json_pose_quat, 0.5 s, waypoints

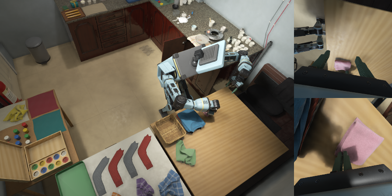R 522 -10 805, -14 12 -98, -73 66 18, 5. L 430 283 908, 0 -34 -94, 100 0 0, 79. Base. Camera 1044 -974 2361, -49 27 -83, 45 89 3
{"right": {"position": [0.522, -0.010, 0.805], "rotation": [0.039, 0.403, -0.910, -0.083], "gripper": 0.005}, "left": {"position": [0.430, 0.283, 0.908], "rotation": [0.121, 0.696, 0.697, -0.121], "gripper": 0.079}, "base": [0.000, 0.000, 0.000]}

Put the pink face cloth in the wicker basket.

{"right": {"position": [0.521, -0.013, 0.804], "rotation": [0.038, 0.394, -0.915, -0.084], "gripper": 0.006}}
